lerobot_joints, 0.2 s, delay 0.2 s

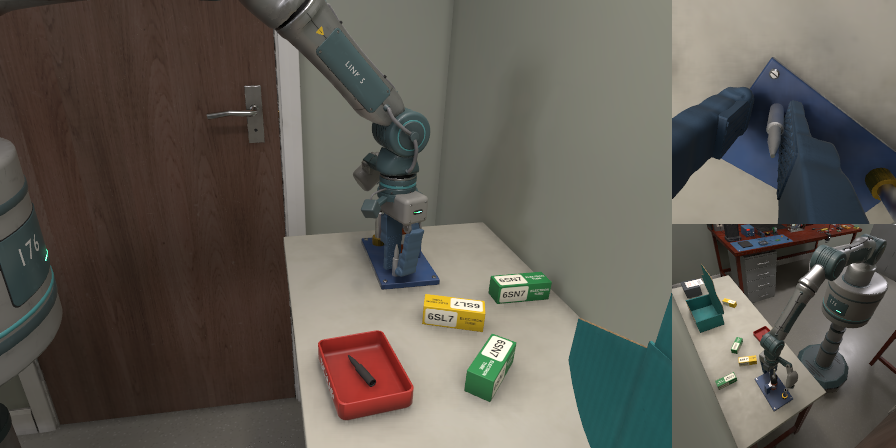R joints -6 77 60 0 43 -8, 718 75 35, 0 0 -100, -24 97 0, 26. Torso joints 356. Camera 422 -656 478, 22 88 -42, 97 -25 -1
{"j1.pos": -6.3, "j2.pos": 77.2, "j3.pos": 59.8, "j4.pos": -0.2, "j5.pos": 43.0, "j6.pos": -7.8, "grip.pos": 28, "t1.pos": 355.6}

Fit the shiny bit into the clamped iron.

{"j1.pos": -6.3, "j2.pos": 77.3, "j3.pos": 59.7, "j4.pos": -0.2, "j5.pos": 43.0, "j6.pos": -7.7, "grip.pos": 0, "t1.pos": 355.7}
